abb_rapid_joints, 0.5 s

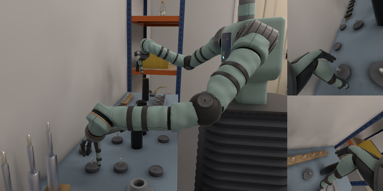R joints 38 48 -6 89 61 -127 108, 542 -466 225, 0 0 -100, 51 -86 0, 81, tips 13 -10 103, 18 89 104, 3 90 105. L joints 34 42 -17 61 92 -68 -28, 563 357 46, 0 0 -100, -77 64 0, 74, tips 13 3 104, 18 -82 106, 3 -84 105. Torso joints 286. Base. Camera 287 1020 451, 15 -96 -25, -99 -15 1
T_ROB_R: MoveAbsJ [37.6,48.0,-6.5,88.9,61.5,-127.2,108.5], vmax, fine, tool0;
T_ROB_R: g_MoveTo 80.6;
T_ROB_R: Set_thumb [12.7,-10.5,103.3];
T_ROB_R: Set_index [17.8,89.1,104.2];
T_ROB_R: Set_middle [3.5,89.7,105.2];
T_ROB_L: MoveAbsJ [34.2,42.4,-17.2,61.1,92.0,-67.9,-28.0], vmax, fine, tool0;
T_ROB_L: g_MoveTo 73.6;
T_ROB_L: Set_thumb [12.9,3.5,104.5];
T_ROB_L: Set_index [17.6,-82.0,106.4];
T_ROB_L: Set_middle [3.5,-83.5,105.3];
Set_torso [286.2];
Set_base [0.0,0.0,0.0];

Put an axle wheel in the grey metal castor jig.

T_ROB_R: Set_thumb [12.6,-10.3,103.3];
T_ROB_R: Set_index [17.8,89.0,104.3];
T_ROB_R: Set_middle [3.4,89.6,105.3];
T_ROB_L: MoveAbsJ [34.5,39.5,-17.0,55.3,91.1,-64.7,-33.9], vmax, fine, tool0;
T_ROB_L: g_MoveTo 43.1;
T_ROB_L: Set_thumb [12.9,-10.6,104.4];
T_ROB_L: Set_index [17.5,-66.9,105.3];
T_ROB_L: Set_middle [3.5,-67.9,104.8];
